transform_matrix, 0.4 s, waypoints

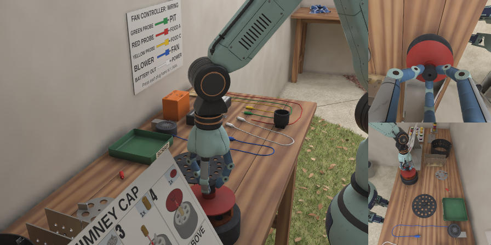R 315 219 135, 1 0 -100, -97 25 -1, 24, tips 0 -20 146, 16 13 146, -17 9 146. Base. Camera 12 854 618, 45 -79 -42, -88 -48 -4
matrix: -0.250 -0.968 0.007 0.315 -0.968 0.250 0.001 0.219 -0.003 -0.007 -1.000 0.135; gripper: 0.024; thumb: 0.000 -0.020 0.146; index: 0.016 0.013 0.146; middle: -0.017 0.009 0.146
base: 0.000 0.000 0.000

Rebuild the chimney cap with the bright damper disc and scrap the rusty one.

matrix: 0.425 -0.905 0.003 0.316 -0.905 -0.425 0.004 0.218 -0.002 -0.004 -1.000 0.136; gripper: 0.029; thumb: 0.000 -0.024 0.146; index: 0.019 0.014 0.146; middle: -0.020 0.011 0.146
